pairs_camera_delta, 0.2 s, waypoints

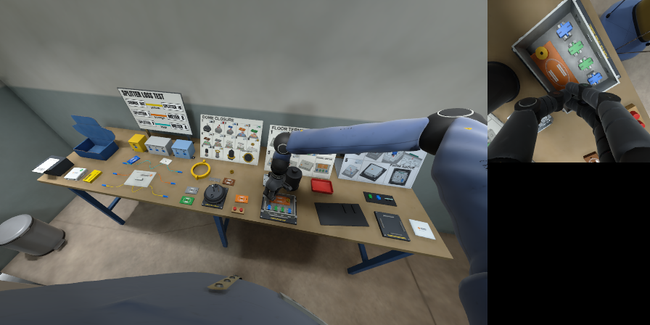R 160 178 892, 1 68 74, -76 48 -43, 0, tips 0 -7 176, 15 3 176, -15 4 176. Base. Camera 850, 0 -67 -74

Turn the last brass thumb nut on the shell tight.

position x=+1 y=+6 z=+3 rotation rx=+0.3 ry=+17.1 rz=+18.8 grip=+1 thumb thumb_x=+0 thumb_y=+16 thumb_z=-9 index index_x=+0 index_y=-10 index_z=-4 middle middle_x=+0 middle_y=-10 middle_z=-5 | base forward=+0 left=+0 turn_left=+0.0
